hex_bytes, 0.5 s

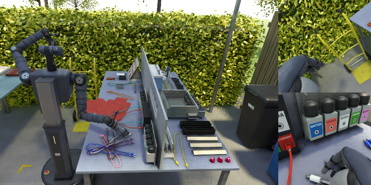R -69 1039 1268, 42 79 44, 73 0 -69, 10, tips 14 29 124, 16 65 126, 6 44 74, -10 40 66, -22 39 59. L -887 492 1928, 0 100 0, 6 0 -100, 96, tips 15 12 123, 21 -106 124, 4 -106 125, -13 -107 122, -28 -104 102. Base. Camera 1081, 2 45 89, 100 -4 0

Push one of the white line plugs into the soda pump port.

8188618DD83181D825E5C800800800800800800800800800800800800800800800800800800800800800000800800800800800800800800800800800800800800800800800800
